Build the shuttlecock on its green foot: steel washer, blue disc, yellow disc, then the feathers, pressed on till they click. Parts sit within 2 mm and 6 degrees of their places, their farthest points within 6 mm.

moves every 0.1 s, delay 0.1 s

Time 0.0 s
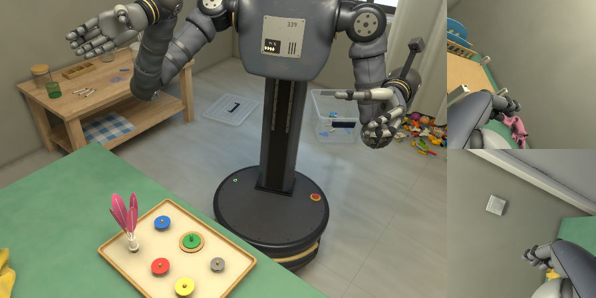C537 R437560424493492401406533504096t515488623i521606624m504606625r487607622l472604602e439628495 L563591396404496473473494596096t515512623i521394624m504394625r487393622l472396602e618659475

hold
Rm500498500
Ri498500500m500481499r500489501l500498501
Ri496500500m500456485r500458494l502476507
Ri495500500m502445462r502437467l506446496
Rm502459456r503449447l507439468
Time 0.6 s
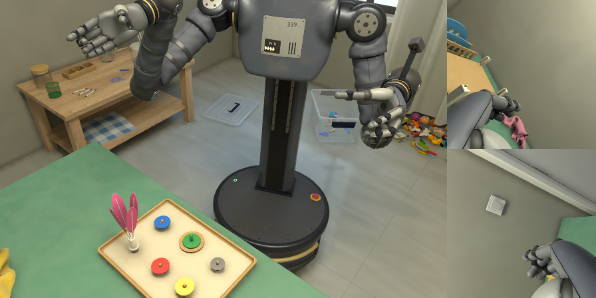C537 R437560424493492401406533504081t515488623i517606624m504561609r488563614l474577609e439628495 L563591396404496473473494596096t515512623i521394624m504394625r487393622l472396602e618659475

Ri498500500m502482469r502477457l505461455
Rl501489465
Rm500499494r500500496l500500486
Rt500501500i500499500m500500495r500501495l500501494
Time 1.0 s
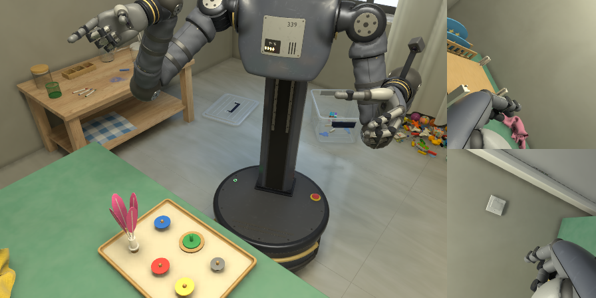C537 R437560424493492401406533504072t515488623i516605624m506543579r490540571l478538564e439628495 L563591396404496473473494596096t515512623i521394624m504394625r487393622l472396602e618659475

R504504497501500500500t500509501i500491501l501501496
R509510493502499501500t500513501i500489501
R516518487504497502500t500515501i500485501r500500499
R521524482506496503500t500513500i500486500
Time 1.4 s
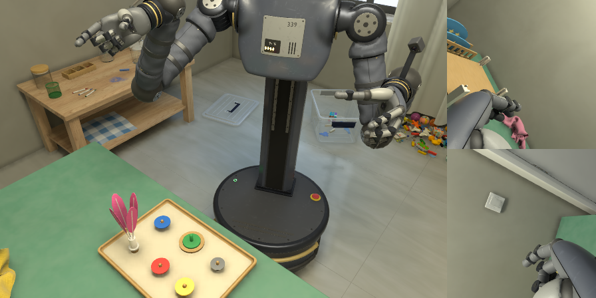C537 R441565421495495400405532503053t515500624i516593625m506544574r490541566l479539560e441630494 L563591396404496473473494596096t515512623i521394624m504394625r487393622l472396602e618659475

R525529478507496504500t500513500i500487500e508509500
R528532476509495505500t500513500i500488500e508508499
R529534475510494506500t501517499i501485499m500500499r500500499l500500499e509507498
R529534475511493506500t500502500i500497500m501500500r500499500l500499500e509506497
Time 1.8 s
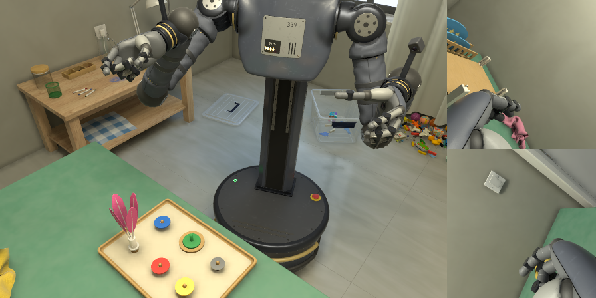C537 R453579410503508400403525499028t515517624i516575625m506544574r490540566l479539559e445633494 L563591396404496473473494596096t515512623i521394624m504394625r487393622l472396602e618659475

R528534475512493506500t500501500i500497500m500500501r500499500e509504495
R528534475512493506500t499497500i499504500m500500501r500500501l500500501e510503494
R528534475512493507500i499502500r500501500e510502493
R527535476512493507500e510501492
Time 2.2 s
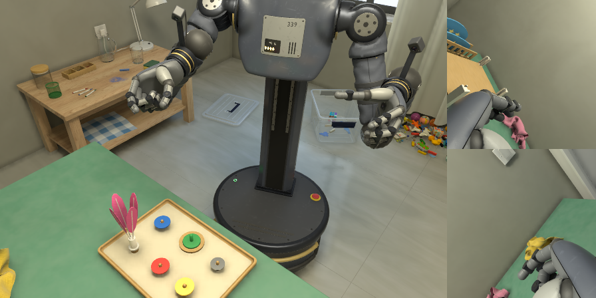C537 R465595399511526404402516493027t515518624i515576625m506543575r490540567l478539560e449635491 L563591396404496473473494596096t515512623i521394624m504394625r487393622l472396602e618659475

R527535476513492506500e511500490
R527535475513492506500e512499489
R526536475512493507500e513499489
R526536476512493507500e514498488
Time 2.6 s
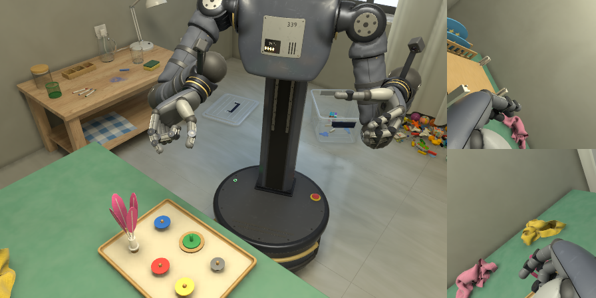C537 R476609390517543411402509485028t515517624i515576625m506543575r490541566l478539560e453635488 L563591396404496473473494596096t515512623i521394624m504394625r487393622l472396602e618659475

R525537476512493506500e515498488
R525538476511493506500e517498488
R523539477511494506500e518498489
R522539479510494505500e518498489
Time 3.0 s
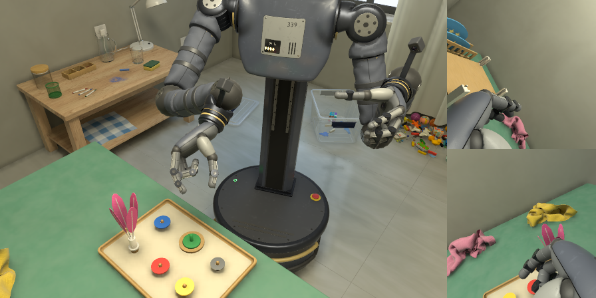C537 R487627379521560422403503477028t515517624i515576625m506543575r490541566l478539560e460634482 L563591396404496473473494596096t515512623i521394624m504394625r487393622l472396602e618659475

R519537481508495504500e517499491
R516535483507496504500e516499492
R512532486505497503500e514500494
R509529489504498502500e512501497
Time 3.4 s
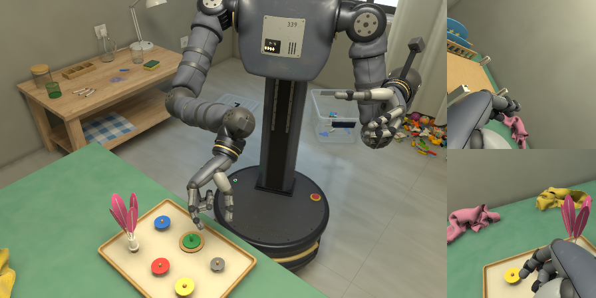C537 R495645370522570432405500470028t515517624i515576625m506543575r490541566l478539560e469633477 L563591396404496473473494596096t515512623i521394624m504394625r487393622l472396602e618659475

R506525493e509503499
R503521495e506504501
R500517497
R500511498
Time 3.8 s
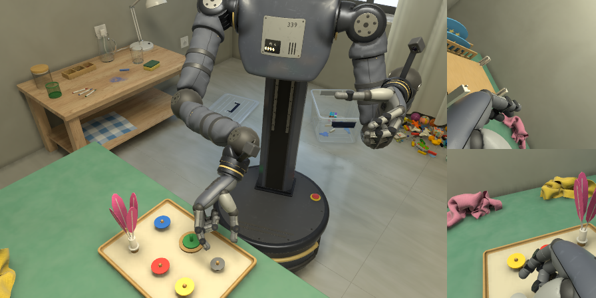C537 R497654368521572434405500469028t515517624i515576625m506543575r490541566l478539560e472634477 L563591396404496473473494596096t515512623i521394624m504394625r487393622l472396602e618660475

R500506500
R500503500
R500502500
hold
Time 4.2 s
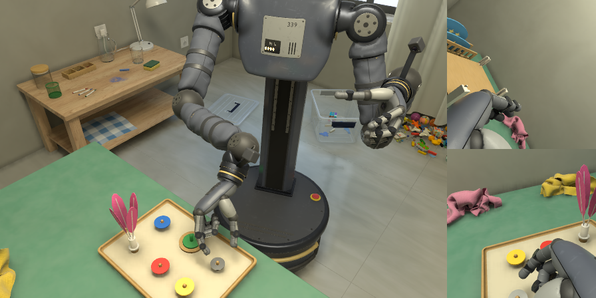C537 R497657368521572434405500469028t515517624i515576625m506543575r490541566l478539560e472635477 L563591396404496473473494596096t515512623i521394624m504394625r487393622l472396602e618659475

hold
R500500500
R497504498
R494508495t500504500i500496500
R494511495t500505500
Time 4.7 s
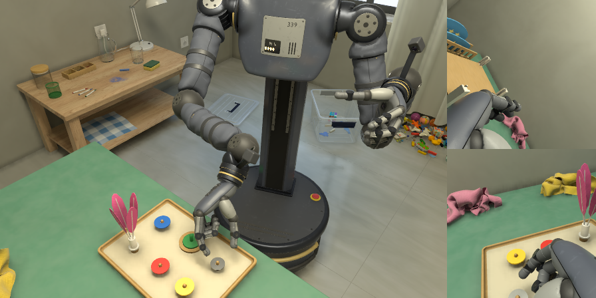C537 R496657367522572434405500469028t515517624i515576625m506543575r490541566l478539560e473635477 L563591396404496473473494596096t515512623i521394624m504394625r487393622l472396602e618659475

R496511496500499499500i500496500
R498510498t500504500i500496500
R498509499500500500500t500503500i500496500
R500507500t500503500i500496500
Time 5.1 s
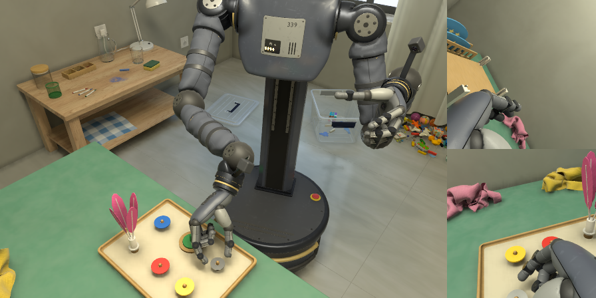C537 R495663365523572434405501468020t515523624i515571625m506543574r490541566l478539560e473636478 L563591396404496473473494596096t515512623i521394624m504394625r487393622l472396602e618659475

R500504500t500503500i500496500
R500502500t500503500i500496500
Rt500504500i500496500
Ri500496500
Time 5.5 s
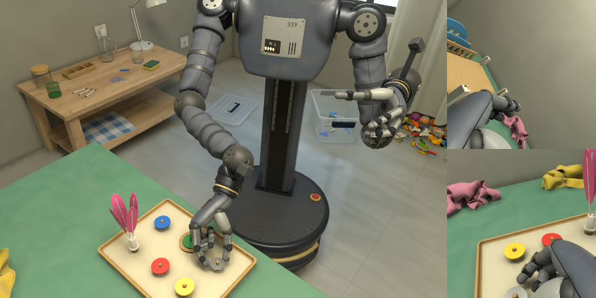C537 R495664365522572434405501468014t515526624i515567625m506543574r490541566l478539560e474636478 L563591396404496473473494596096t515512623i521394624m504394625r487393622l472396602e618659475

Rt500504500i500496500
Rt500504500i500495500
Ri500495500
Rt499504500i500495500
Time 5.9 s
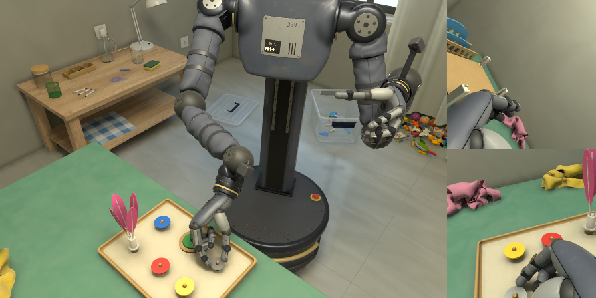C537 R495664365522572434405501468008t515530624i516562625m506543574r490541566l478539560e474636478 L563591396404496473473494596096t515512623i521394624m504394625r487393622l472396602e618659475

Rt500501500i500499500
Rt500503499i501496499m500500499r500500499l500500499
Rt501504499i501495498m500500497r500500497l501500497
R500499500
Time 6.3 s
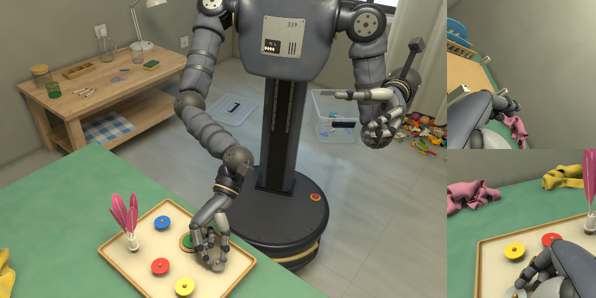C537 R495664365522572434405501468006t515531624i516560626m506544574r490541566l478539560e474636478 L563591396404496473473494596096t515512623i521394624m504394625r487393622l472396602e618659475

R500495500m500500497r500500497l501500497
R499490501m500500497r500500497l500500498
R497486504t501505498m500500497l500500498
R493484508m500500497r500501497l500501498e487498503
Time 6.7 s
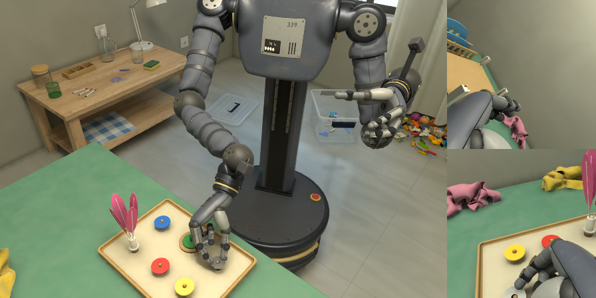C537 R494662365522572434405500468006t515530625i516559625m506544571r490540562l479539556e473636478 L563591396404496473473494596096t515512623i521394624m504394625r487393622l472396602e618659475

R487487514t500506498i500495498m500500497e481501508
R481491519l500501498e478505514
R480496520m500500498r500501499e478507516
R482499519r500501499e480506516
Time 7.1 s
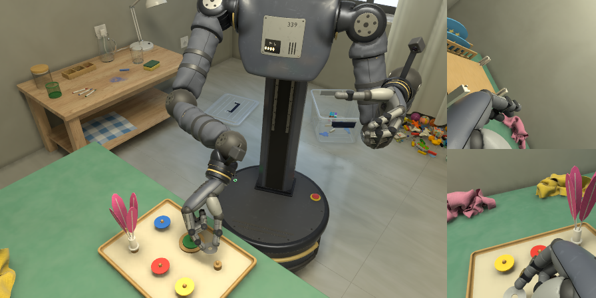C537 R489657371522572434405500468006t515530624i516560625m506544567r490541560l479540554e466637482 L563591396404496473473494596096t515512623i521394624m504394625r487393622l472396602e618659475

R484501517t501507499i501494499r500501499
R486502515m500500499
R489503512i501494498r500500499
R491504510
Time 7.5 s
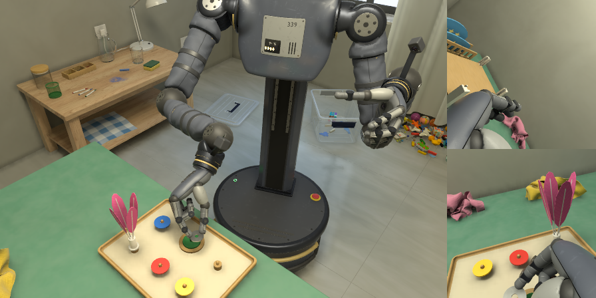C537 R482657379522572434405500468006t515531624i516560626m506544566r490542559l478541553e458639488 L563591396404496473473494596096t515512623i521394624m504394625r487393622l472396602e618659475

R494504506
R497505503
hold
hold
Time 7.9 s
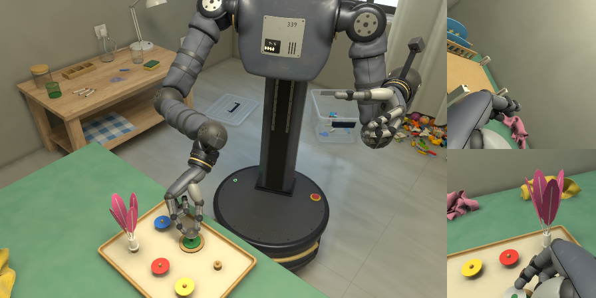C537 R479659382522572434405501468006t515531625i516560625m506544565r490542558l478541553e456641492 L563591396404496473473494596096t515512623i521394624m504394625r487393622l472396602e618659475

R500500500
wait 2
R499501501501500500500
R499503501
R499506500
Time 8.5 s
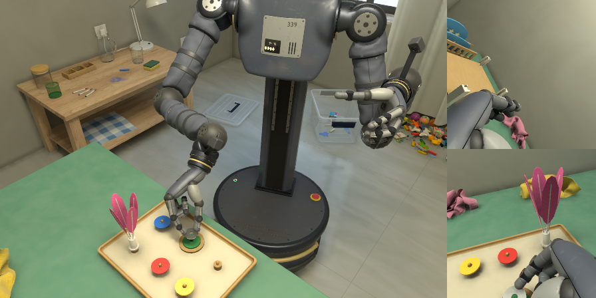C537 R479659382522572435405501468006t515531625i516560625m506544565r490542558l478541553e456641492 L563591396404496473473494596096t515512623i521394624m504394625r487393622l472396602e618659475

R500508500
R500509500
R500508500
R500507500
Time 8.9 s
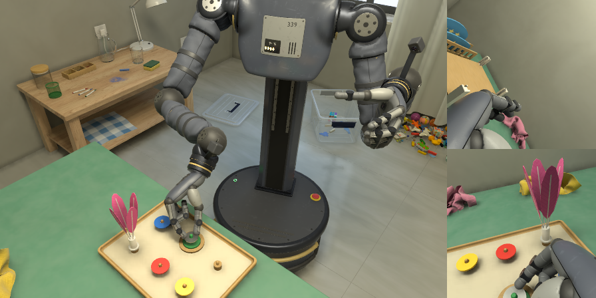C537 R479663382522572435405501468006t515531625i516560625m506544565r490542558l478541553e456642493 L563591396404496473473494596096t515512623i521394624m504394625r487393622l472396602e618659475

R500506500m500501499l500501499
R500504501t500501499i500500499m500500501r500500501l500500501
R500502501t500490500i499512501m500499505r500499505l500500503
Rt500483500i499519501m500499504r500499504l500499503
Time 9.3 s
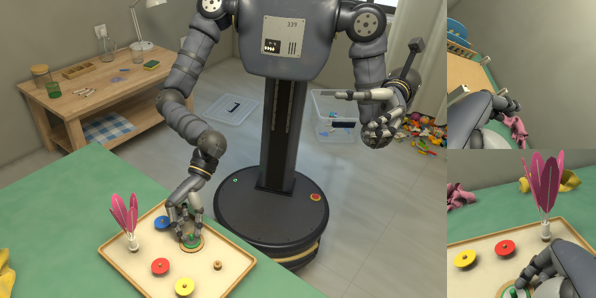C537 R479665382522572435405501468009t515529624i516562625m507544567r490542560l478541554e457643493 L563591396404496473473494596096t515512623i521394624m504394625r487393622l472396602e618659475

Rt500484500i499518500m500500507l501498504
Rr500498503l501498503
Rr500499503l501499503
hold
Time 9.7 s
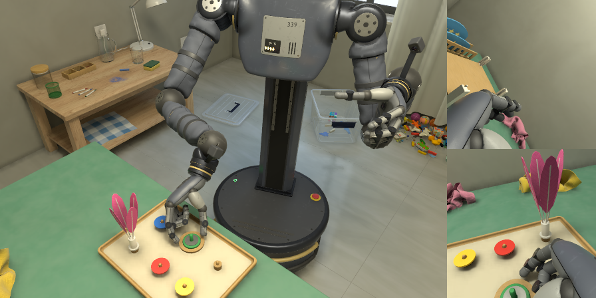C537 R479665382522572435405501468032t515514624i515579625m507544573r490540564l479539558e457643493 L563591396404496473473494596096t515512623i521394624m504394625r487393622l472396602e618659475

R500498500r500500502
R500491500r500500501l500500501e496495497
R497484502501499500500
R490480507502497501500
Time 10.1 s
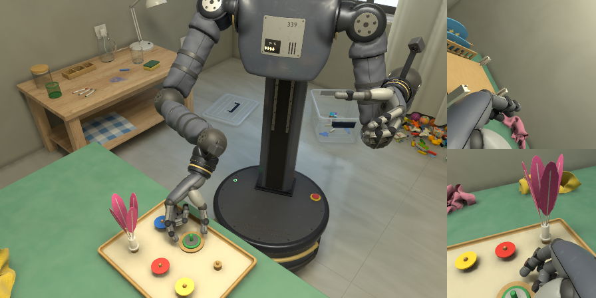C537 R478662383523573435405501468034t515513624i515580625m507544574r490540566l479539560e455641493 L563591396404496473473494596096t515512623i521394624m504394625r487393622l472396602e618659475

R483481513502495501500
R477487517502493501500
R475495518502492501500
R477499517502493501500e474492521
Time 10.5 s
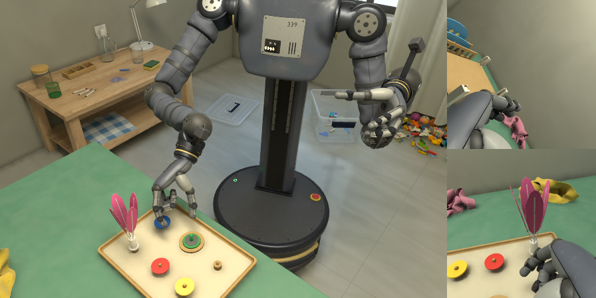C537 R471656388526575439408500461034t515513624i515580625m507544574r490540566l479539560e448639497 L563591396404496473473494596096t515512623i521394624m504394625r487393622l472396602e618659475

R481501515502495501500e478492518
R484502512501496501500
R488503509501497500500
R492504506
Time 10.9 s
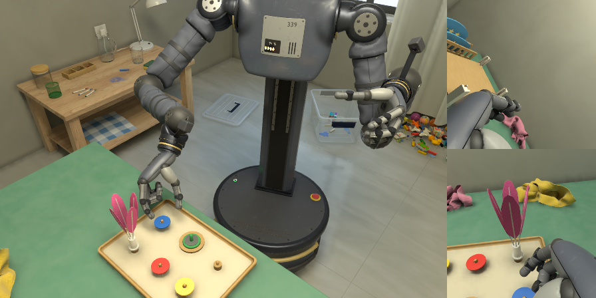C537 R463657395530577443411500454034t515513624i515580625m507544574r490540566l479539560e438636505 L563591396404496473473494596096t515512623i521394624m504394625r487393622l472396602e618659475

R496504503
hold
R499501501
hold
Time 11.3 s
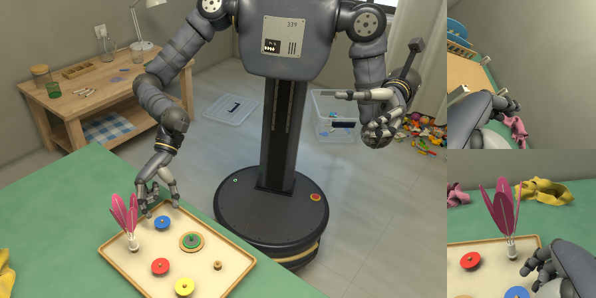C537 R462658396530577444412501453034t515513624i515580625m507544574r490540566l479539560e437636508 L563591396404496473473494596096t515512623i521394624m504394625r487393622l472396602e618659475

hold
R498504497t500505500i500495500
R496509495
R497511495500499500500t500505500
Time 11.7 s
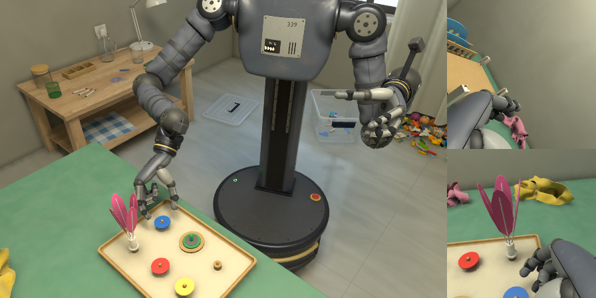C537 R461660395530577444412501453030t515516624i515578625m507544574r490540566l479539560e437636508 L563591396404496473473494596096t515512623i521394624m504394625r487393622l472396602e618659475

R498511497t500504500i500496500
R500508499t500504500i500496500
R500505500
R500502500t500504500i500496500
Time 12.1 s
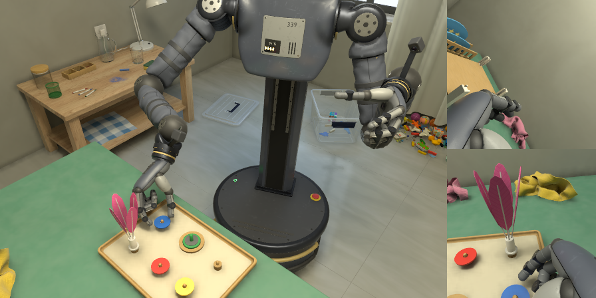C537 R460664394531577444412501452023t515521624i515573625m507544574r490540566l479539560e438637508 L563591396404496473473494596096t515512623i521394624m504394625r487393622l472396602e618659475

hold
Rt500504500i500496500
Rt500504500i500496500
Rt500504500
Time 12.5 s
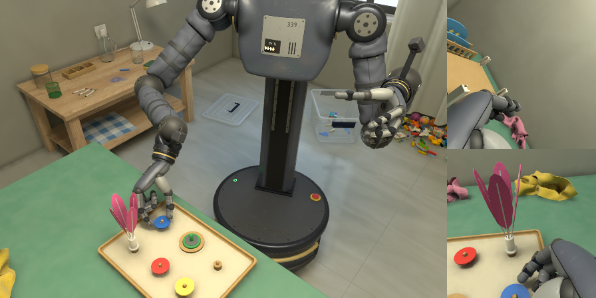C537 R460664394531577444412501453017t515525624i515569625m507544574r490540566l479539560e438637508 L563591396404496473473494596096t515512623i521394624m504394625r487393622l472396602e618659475

Rt500504500i500496500
Rt500504500i500496500
Rt499499500i500496500
R500500500t500499500i501496500
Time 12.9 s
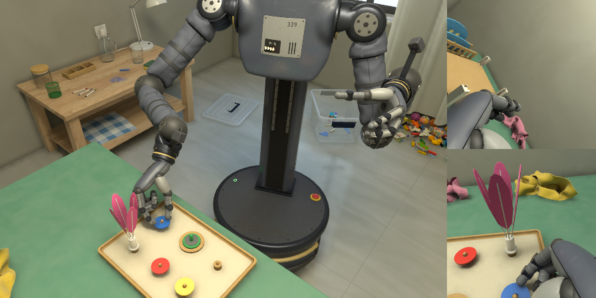C537 R460664394531577444412501452012t515528625i515565625m507544574r490540566l479539560e438637508 L563591396404496473473494596096t515512623i521394624m504394625r487393622l472396602e618659475

Rt500503499i500498499
Rt501509498i501495498m500500498r500501498l500501498
R500496500m500500497r500500497l501500497
R501491500m500500497l501500497
